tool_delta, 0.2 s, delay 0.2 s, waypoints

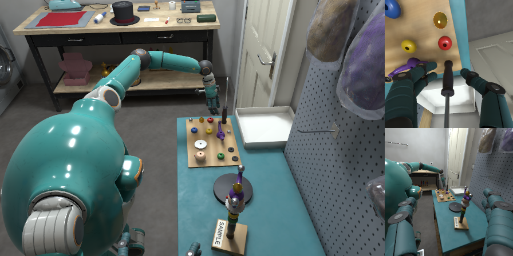R -72 523 254, 26 7 96, 96 -13 -25, 126, tips 0 -75 146, 12 74 147, -12 74 147. L 116 843 1129, 27 96 -8, 27 0 96, 45, tips 0 31 145, 12 -30 146, -12 -31 147. Base. Camera 934, -1 65 76, 100 1 0

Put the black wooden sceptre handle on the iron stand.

R499501500499500500500 L468501520500500500476t500488500i500512500m500513500 B500500500
